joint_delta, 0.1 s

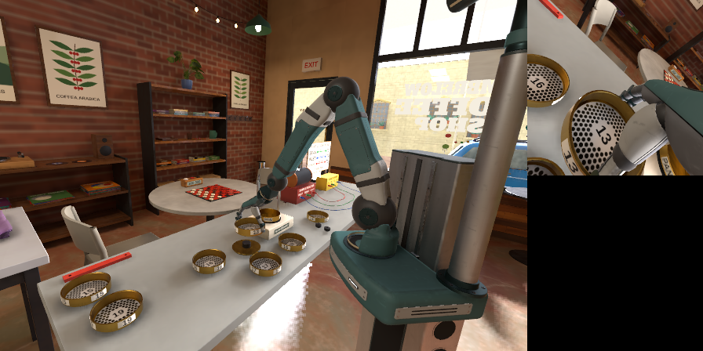R joints 46 16 135 -8 1, 384 -313 134, 1 0 -100, 69 -73 0, 96, tips 16 -23 117, 22 112 120, 4 111 124. Torso joints 594. Base. Camera 451 576 550, -13 -97 -22, -99 12 4

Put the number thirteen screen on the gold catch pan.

R575479531492494500t497513504i498475506m501482502 B500500500
